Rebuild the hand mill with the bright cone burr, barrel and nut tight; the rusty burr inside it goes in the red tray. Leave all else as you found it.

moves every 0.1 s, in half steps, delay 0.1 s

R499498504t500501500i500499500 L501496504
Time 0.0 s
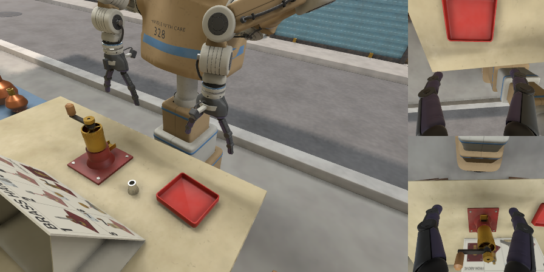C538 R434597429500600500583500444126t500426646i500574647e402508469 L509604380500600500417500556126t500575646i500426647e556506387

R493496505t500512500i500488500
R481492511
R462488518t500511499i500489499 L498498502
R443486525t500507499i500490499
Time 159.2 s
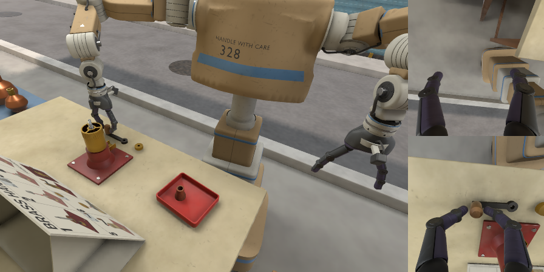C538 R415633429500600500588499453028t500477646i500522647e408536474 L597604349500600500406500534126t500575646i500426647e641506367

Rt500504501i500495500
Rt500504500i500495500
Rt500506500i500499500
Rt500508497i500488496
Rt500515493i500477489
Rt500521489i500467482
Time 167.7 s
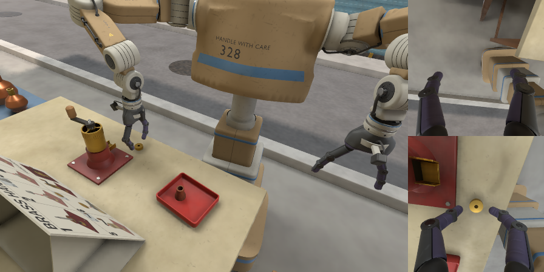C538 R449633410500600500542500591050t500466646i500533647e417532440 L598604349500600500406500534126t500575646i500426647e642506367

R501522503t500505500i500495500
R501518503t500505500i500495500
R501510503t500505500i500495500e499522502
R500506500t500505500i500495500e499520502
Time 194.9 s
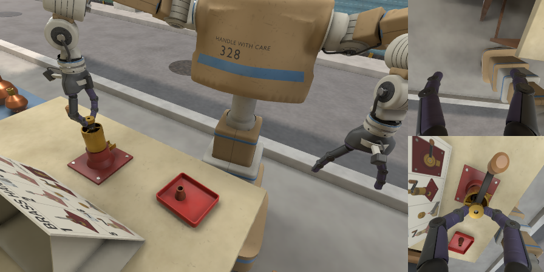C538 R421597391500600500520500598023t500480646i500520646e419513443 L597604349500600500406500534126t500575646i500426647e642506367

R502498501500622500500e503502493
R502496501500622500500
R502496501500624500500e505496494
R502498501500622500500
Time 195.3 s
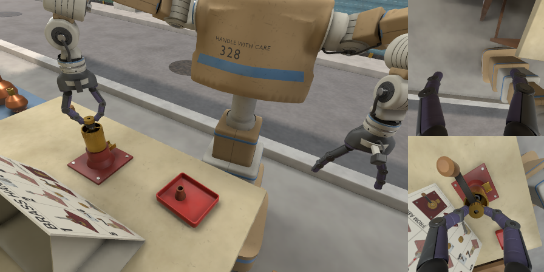C538 R421598391500600500593500537023t500480646i500520646e419513443 L597604349500600500406500534126t500575646i500426647e642506367

R502496501500622500500e503502495
R500498500500622500500e504496495
R500498500500624500500
R500496500500624500500e503500495
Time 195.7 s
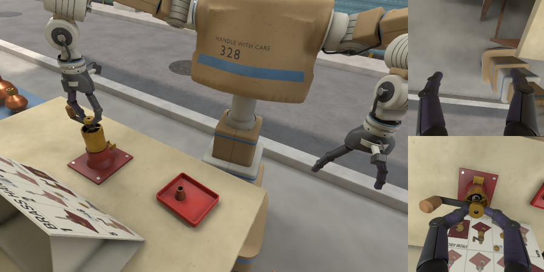C538 R421598391500600500587500451023t500480646i500520646e420513443 L597604349500600500406500534126t500575646i500426647e642506367

R500498500500624500500
R500498500500624500500e504496497
R499498502499626502500
R499496502499624502500e501502498
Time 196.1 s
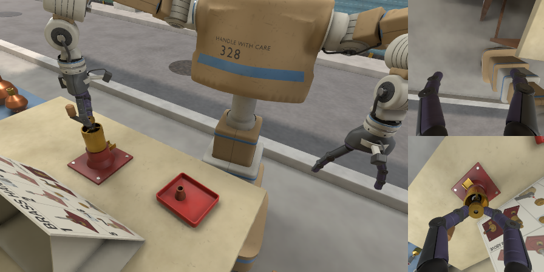C538 R421598391500600500516500401023t500480646i500520646e420513443 L598604349500600500406500534126t500575646i500426647e641506367

R499498502498624499500e502498496
R499498502498622499500
R499496502500616500500
R499498502500576500500
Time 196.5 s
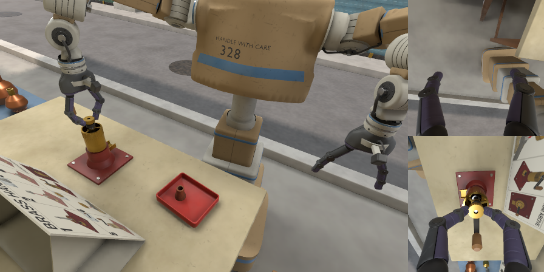C538 R421598391500600500434500425023t500480646i500520646e419513443 L598604349500600500406500534126t500575646i500426647e641506367

hold
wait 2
Rt500508497i500489496
R499498502500496500500t500499500i500499500
R499498502500484500500t500498500i500502500e506490496
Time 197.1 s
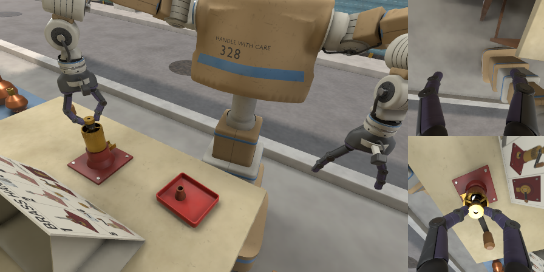C538 R421598391500600500419500442023t500480646i500520646e419515443 L598604349500600500406500534126t500575646i500426647e642506367

R500498504500464500500t500497500i500504500
R501498503499430502500t500497500i500505500
R501498503499402502500i500503500
R501498503500386500500
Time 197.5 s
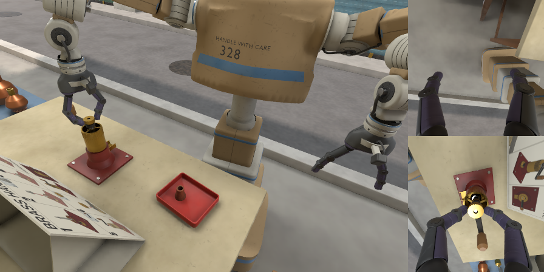C538 R421598391500600500437500422031t500476646i500523646e420513443 L598604349500600500406500534126t500575646i500426647e642506367

R501498503500384500500e510486494
R501498503500382500500i500501500
R503496504500384500500
R503496504500386500500
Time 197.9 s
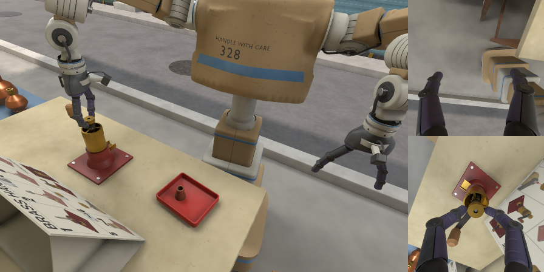C538 R421598391500600500515500401034t500474646i500525646e421511443 L597604349500600500406500534126t500575646i500426647e642507367

R502496501500384500500
R502498501500382500500e501504494
R501498503500384500500
R501498503500384500500
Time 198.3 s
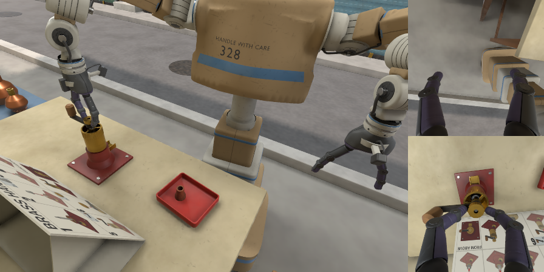C538 R421598391500600500583500445034t500474646i500525646e421509443 L598604349500600500406500534126t500575646i500426647e642506367

R501496503500384500500e503502495
R501496503499382502500
R501498503499384502500e500506496
R501498503500386500500
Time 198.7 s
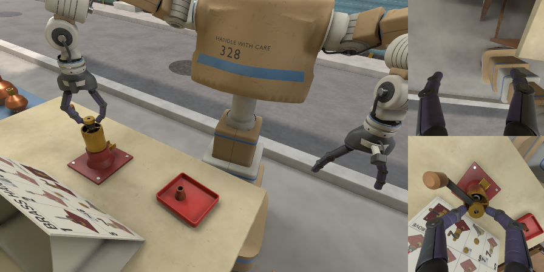C538 R421598391500600500597500526034t500474646i500525646e421509443 L597604349500600500406500534126t500575646i500426647e642506367

R501498503500384500500e501504494
R502496501500382500500
R501498503500384500500e502502496
R501496503500384500500
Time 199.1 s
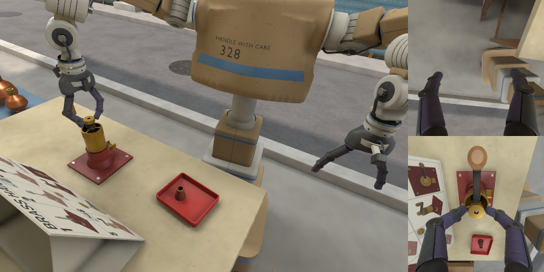C538 R421598391500600500555500584034t500474646i500525646e421509443 L597604349500600500406500534126t500575646i500426647e642506367

R501498503500390500500e502502496
R502496501500432500500
R501498503500472500500
hold
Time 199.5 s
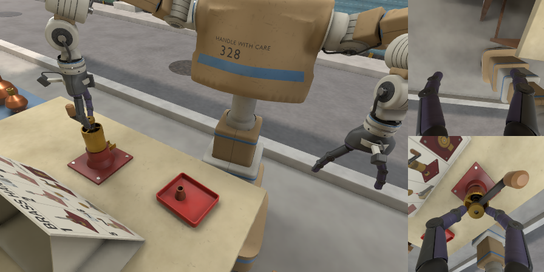C538 R421598391500600500477500597034t500474646i500525646e421509442 L597604349500600500406500534126t500575646i500426647e642506367

hold
Rt500506499i500496500
hold
Rt500506500i500496500
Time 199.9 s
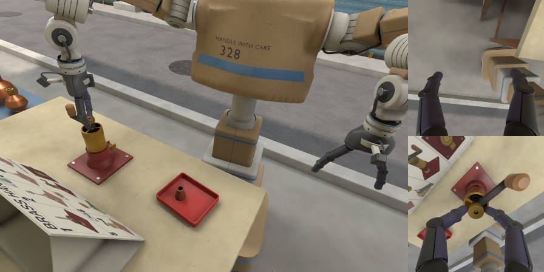C538 R421598391500600500474500597030t500477646i500524646e421509442 L597604349500600500406500534126t500575646i500426647e642506367

Rt500499500i500496500
Rt500499500i500495500
Rt500514495i500481493
Rt500527488i500464481
Rt500535481i500455470
R502496501500508500500t500531483i500458474
